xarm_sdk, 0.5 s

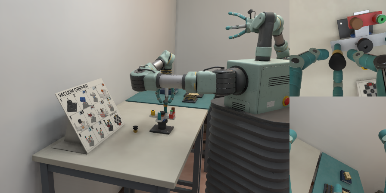R 424 -218 561, 82 57 -7, 58 -81 12, 142, tips 0 -82 147, 71 41 147, -71 41 147. L 467 200 149, 0 0 -100, -87 50 0, 37, tips 0 26 146, 23 -13 147, -23 -13 147. Base. Camera -740 1062 538, 83 -50 -24, -51 -86 1
right.set_servo_cartesian([423.6, -218.0, 561.0, 120.2, -81.9, 95.2])
right.set_gripper_position(850)
right.move_thumb(0.0, -81.8, 146.7)
right.move_index(70.7, 40.8, 146.7)
right.move_middle(-70.7, 40.8, 146.7)
left.set_servo_cartesian([466.6, 200.1, 149.4, 179.9, -0.3, -119.9])
left.set_gripper_position(219)
left.move_thumb(0.0, 26.4, 146.3)
left.move_index(22.6, -12.8, 146.6)
left.move_middle(-23.3, -12.9, 147.0)
base.move(0.0, 0.0, 0.0)

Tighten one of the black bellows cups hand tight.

right.set_servo_cartesian([423.6, -218.0, 561.0, 120.8, -81.9, 94.5])
left.set_servo_cartesian([466.7, 200.1, 149.4, 179.9, -0.3, -120.1])
left.set_gripper_position(66)
left.move_thumb(0.0, 18.0, 146.3)
left.move_index(16.7, -9.5, 146.3)
left.move_middle(-16.3, -9.7, 146.5)
